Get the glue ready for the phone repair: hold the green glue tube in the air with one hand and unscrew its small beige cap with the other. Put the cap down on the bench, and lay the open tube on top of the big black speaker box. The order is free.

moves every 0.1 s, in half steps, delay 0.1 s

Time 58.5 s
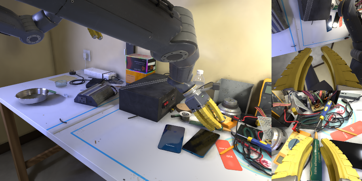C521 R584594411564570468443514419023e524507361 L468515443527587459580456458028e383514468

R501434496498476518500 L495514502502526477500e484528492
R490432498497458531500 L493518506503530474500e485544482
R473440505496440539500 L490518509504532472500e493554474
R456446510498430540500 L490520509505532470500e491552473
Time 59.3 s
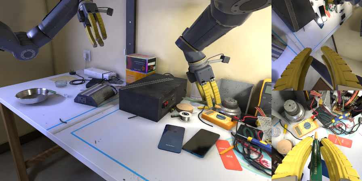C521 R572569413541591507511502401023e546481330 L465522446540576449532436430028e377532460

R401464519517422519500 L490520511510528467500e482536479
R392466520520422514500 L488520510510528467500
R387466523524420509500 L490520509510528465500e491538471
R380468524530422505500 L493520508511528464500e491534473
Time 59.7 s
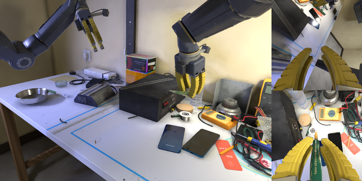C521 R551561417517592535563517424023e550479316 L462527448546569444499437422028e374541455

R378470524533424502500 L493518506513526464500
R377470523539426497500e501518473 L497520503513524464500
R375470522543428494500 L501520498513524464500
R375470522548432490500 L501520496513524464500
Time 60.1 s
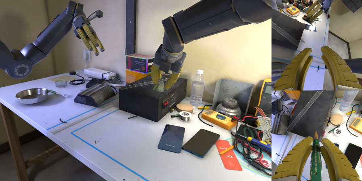C521 R525554422491581558593529475023e551481308 L461531450553560440467449420028e374549447

R377470523551436489500 L504518495514522462500
R380468520556440486500e495530507 L510518489516520463500
R386466520559446483500e494524517 L514518486516520463500
R405470516554456486500e493524519 L514516486514516467500
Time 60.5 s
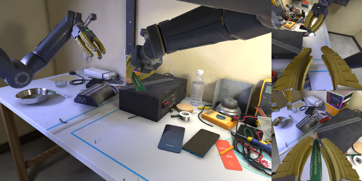C521 R498548427465558574594517531023e551488307 L462535448558551436442471424028e378557437

R425474513545466489500 L514512486511512474500
R449482507533478491500 L510508489508508484500
R469488504519486494500 L507506494506506489500
R484494503511492498500 L504502495
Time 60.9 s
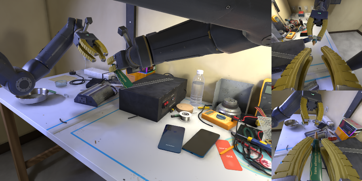C521 R482542430450537579583494555023e549493311 L464538446561544434431490429028e384561429

R492498504 L501500498501500498500
L501500498
hold
hold
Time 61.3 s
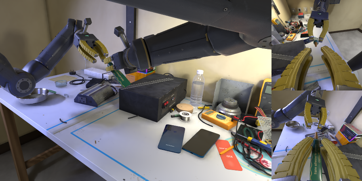C521 R479541430448533579581490558023e549493312 L465538445562543434430493429028e385561427

L513510488498500499500
L526520475497500497500
L531522469e536512454
L527520472
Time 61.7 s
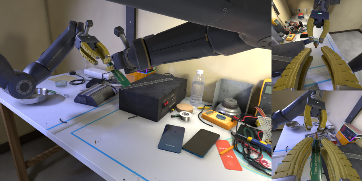C521 R479541430448533579581490558023e549493312 L468540442562542434429493430028e388562423

L521516478
L514510486500500500472
L507504494
L503500499
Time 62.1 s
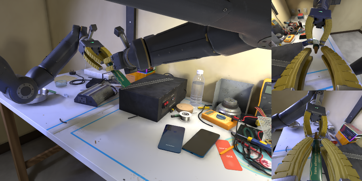C521 R479541430448533579581490558023e549493312 L472544437562541433429493430028e393564416

hold
hold
hold
L501500498499498502500
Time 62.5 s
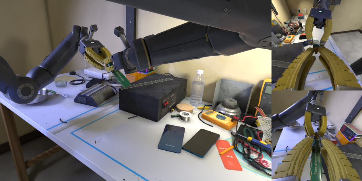C521 R480541430448533579581490558023e549493312 L473544437562541433429493430009e393564416

L499500497490494511500
L498500495478486524500
L496500494465476538500e479504511
L495498492451466552500e471504515
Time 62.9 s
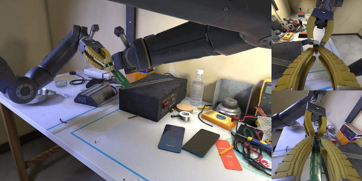C521 R479541430448534578581490558023e549493312 L472544437562542434435481427009e391564418

R502498501500500500504 L495494492439460563500e461502524
L495492490432456569500e456500533
R501500503 L497492490432456571500e457496535
L499490491431456573500e461492537
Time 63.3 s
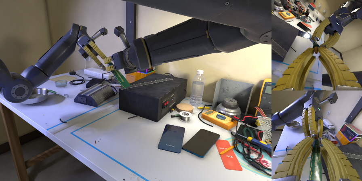C521 R479541430447534578581490558022e549491313 L471542435562542434478428434009e383565423

L500488494431454573500e463488538
L504488495431454573500e466484541
L505488498429454572500e470480542
L506490500429454572500e472478541
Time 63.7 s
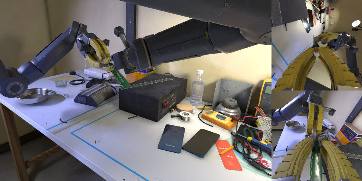C521 R479541430447534578581490558023e549492313 L472540434562542434541411482009e375562431

L508490503431456573500e475476540
L509492503431456573500e479474541
L511494504431454573500e477472539
L511496506431454573500e480472537
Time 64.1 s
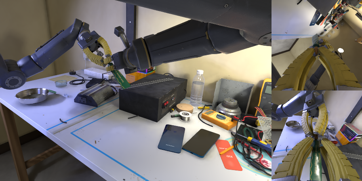C521 R479541430448534578581490558022e549492313 L474538434562542433577453542009e370556441

L509500510431454573500e481472536
L509502510431454573500e481472534
L507504509431454573500e481470534
L505506508431454573500e480470531
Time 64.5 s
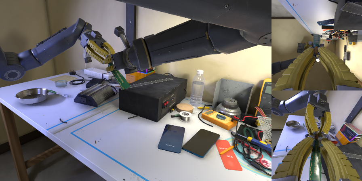C521 R480541430448534578581490558022e549492313 L475538436562542434566517573009e366550449

L503508510431454573500e481470529
L501510509431454573500e481470529
L500510506431454573500e479470529
L498512506431454573500e480470527
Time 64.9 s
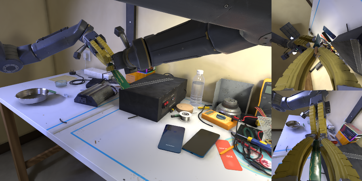C521 R479541430448534578581490558022e549492313 L477539438562541434505583556008e361543456

L496512505431456573500e480468527
L493512502431456573500e478468526
L492510499431454573500e477468523
L491508497431454573500e477466523
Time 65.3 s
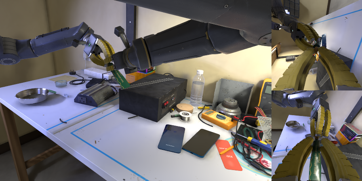C521 R479541430448534578581490558022e549492313 L476542439562541433445584501008e356536462

L491508497431456573500e478464524
L489506496433456573500e481462523
L488504491433454573500
L490500492433456572500
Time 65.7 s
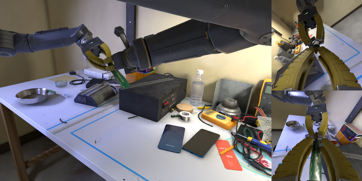C521 R479541430448534578581490558022e549492313 L474543438562541433422529445008e352528467

L492498493441462562500
L493498495456472546500
L491496501476484525500
L492496505
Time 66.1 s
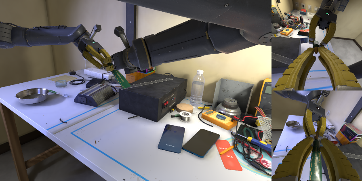C521 R479541430448534578581490558022e549492313 L472543437562541434442467425008e349520471

L494496504
L497498503
hold
hold
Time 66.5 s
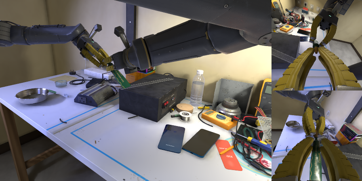C521 R479541430448534578581490558022e549492313 L471543438562541434445462425008e348519472

hold
L494496504
L490492511
L485490518
L482488519
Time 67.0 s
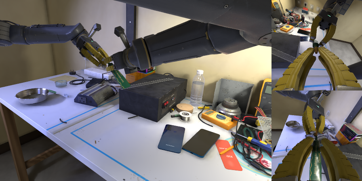C521 R479541430448534578581490558022e549492313 L469542439562541434445463425008e346518472

L480486520
R502500501 L479488522502502501500
R516504510496506501500 L480498520513506500500
R533510521487514500500 L484510515529512498500
